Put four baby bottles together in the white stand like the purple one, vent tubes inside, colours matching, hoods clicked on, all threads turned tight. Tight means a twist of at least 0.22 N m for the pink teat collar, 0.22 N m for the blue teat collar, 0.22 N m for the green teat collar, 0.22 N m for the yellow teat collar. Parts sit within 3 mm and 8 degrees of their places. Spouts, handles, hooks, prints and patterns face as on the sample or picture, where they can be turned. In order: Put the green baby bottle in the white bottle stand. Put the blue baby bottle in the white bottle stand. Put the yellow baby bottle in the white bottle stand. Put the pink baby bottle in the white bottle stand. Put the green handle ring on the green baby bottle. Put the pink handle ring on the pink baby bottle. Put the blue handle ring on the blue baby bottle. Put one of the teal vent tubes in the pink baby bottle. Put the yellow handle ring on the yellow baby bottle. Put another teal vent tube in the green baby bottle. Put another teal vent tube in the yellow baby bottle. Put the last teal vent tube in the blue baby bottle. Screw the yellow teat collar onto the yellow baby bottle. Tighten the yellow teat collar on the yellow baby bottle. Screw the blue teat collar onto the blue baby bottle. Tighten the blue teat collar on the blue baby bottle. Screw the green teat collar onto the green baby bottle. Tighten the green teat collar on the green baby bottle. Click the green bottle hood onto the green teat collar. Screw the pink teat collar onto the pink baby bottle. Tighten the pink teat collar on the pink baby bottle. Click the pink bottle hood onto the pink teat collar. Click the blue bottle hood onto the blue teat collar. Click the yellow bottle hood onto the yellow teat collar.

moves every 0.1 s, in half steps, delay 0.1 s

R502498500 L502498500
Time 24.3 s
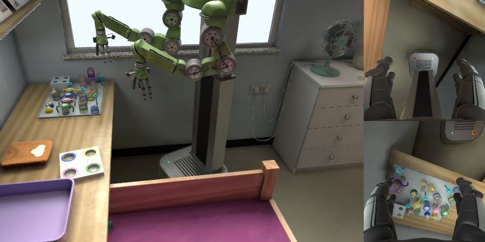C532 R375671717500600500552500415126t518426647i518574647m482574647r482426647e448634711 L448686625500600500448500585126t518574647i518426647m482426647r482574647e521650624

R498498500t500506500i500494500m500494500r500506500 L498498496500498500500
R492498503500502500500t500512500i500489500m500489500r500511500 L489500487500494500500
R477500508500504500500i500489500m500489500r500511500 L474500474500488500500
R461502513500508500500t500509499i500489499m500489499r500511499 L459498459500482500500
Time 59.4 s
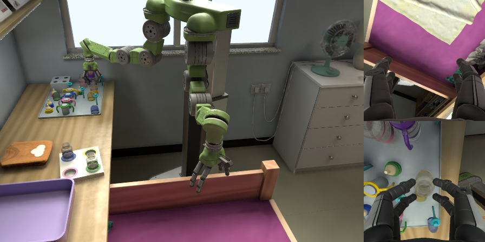C532 R355713706500600500599500511030t519478647i518523646m482524646r482477646e422650670 L533690459500600500422500437126t518574647i518426647m482426647r482574647e525651531

Rt500505500i500495500m500494500r500505500
R502498500t500504498i500494498m500495498r500506498
Rt500506497i500490496m500491496r500509496
Rt500507496i500490495m500490495r500510495
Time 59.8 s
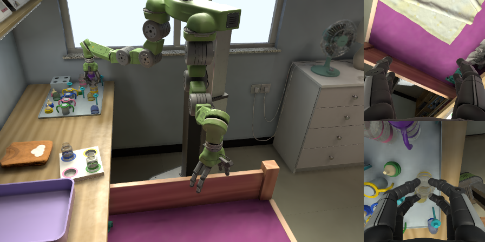C532 R355713706500600500599500511015t519485647i518516647m482516647r482484647e422650670 L533690459500600500422500437126t518574647i518426647m482426647r482574647e525651531

Ri500491496m500491496r500509496
Rt500505498m500492497r500508497
hold
hold
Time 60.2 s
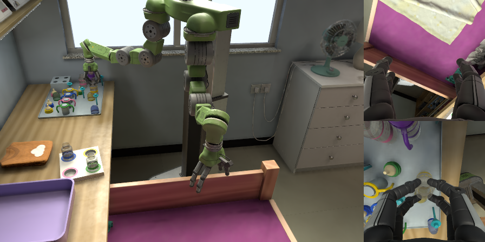C532 R355713706500600500599500511011t519487645i518514645m482514645r482486645e422650670 L533690459500600500422500437126t518574647i518426647m482426647r482574647e525651531

hold
R502492500
R502486500
R502476500
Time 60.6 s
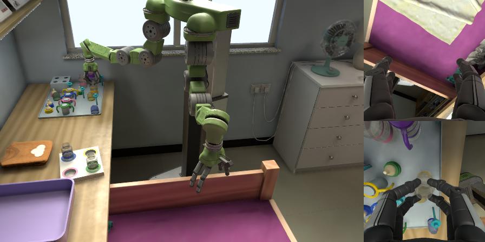C532 R355713706500600500599500511011t519487646i518513645m482514645r482486645e422650670 L533690459500600500422500437126t518574647i518426647m482426647r482574647e525651531

R502470500
R502470500
R502474500
R502484500
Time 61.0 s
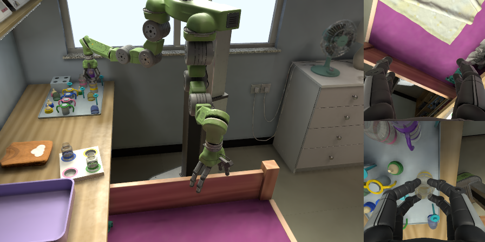C532 R355708706500600500599500511011t519487646i518513645m482514645r482486645e422648670 L533690459500600500422500437126t518574647i518426647m482426647r482574647e525651531

hold
hold
hold
R502490500
R502478498
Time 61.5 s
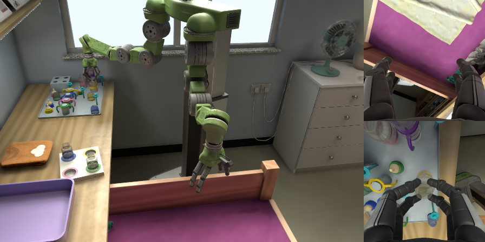C532 R355706706500600500599500511011t519487646i518513645m482514645r482486645e422647670 L533690459500600500422500437126t518574647i518426647m482426647r482574647e525651531

R502458496
R501444486
R499446456
R500458422t499506498r500509497
